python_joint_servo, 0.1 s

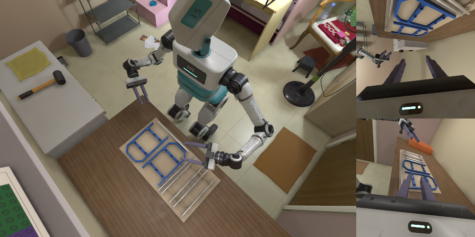R joints -4 29 15 128 -89 77 -61, 398 -145 165, 37 86 -34, 92 -30 26, 33. L joints 4 57 7 105 -59 65 -53, 476 252 211, 42 -86 -28, 88 46 -12, 71. Torso joints 278. Base. Camera 697 390 1162, -32 -28 -91, -67 75 1
right.servo_j([-0.078, 0.509, 0.255, 2.240, -1.550, 1.351, -1.059])
right.gripper.move(0.033)
left.servo_j([0.075, 1.000, 0.129, 1.832, -1.031, 1.126, -0.916])
left.gripper.move(0.071)
torso.move(0.278)
base.move(0.000, 0.000, 0.000)

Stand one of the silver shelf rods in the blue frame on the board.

right.servo_j([0.051, 0.499, 0.037, 2.206, -1.711, 1.343, -0.952])
right.gripper.move(0.025)
left.servo_j([0.041, 1.048, 0.096, 1.888, -1.153, 0.983, -0.781])
left.gripper.move(0.042)
